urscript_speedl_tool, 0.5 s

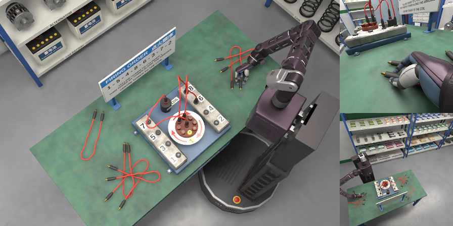R 396 1733 876, -3 67 -74, -100 -1 3, 3, tips 13 29 104, 13 52 104, 5 36 59, -8 34 53, -18 33 48. Base. Camera 1744, 1 93 38, 100 -1 0

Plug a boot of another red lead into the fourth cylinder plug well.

speedl(in_tool([0.023, 0.000, -0.018, 0.04, -0.04, -0.03]), a=5)
rq_move(255)
set_thumb([0.004, 0.027, -0.014])
set_index([0.005, -0.026, -0.014])
set_middle([0.000, 0.000, -0.008])
set_ring([0.000, 0.000, -0.005])
set_little([0.001, 0.001, -0.008])
set_base([0.000, 0.000, 0.000])
